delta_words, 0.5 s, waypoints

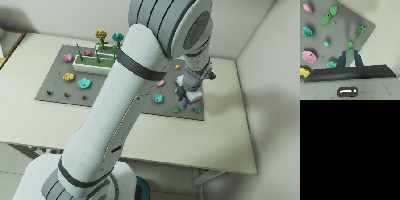R 197 670 425, -1 100 0, 46 1 -89, 25. Base. Camera 738, 7 84 54, 100 -8 0

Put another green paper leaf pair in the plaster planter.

R left 1 down 27 near 3 cw 6 B500500500
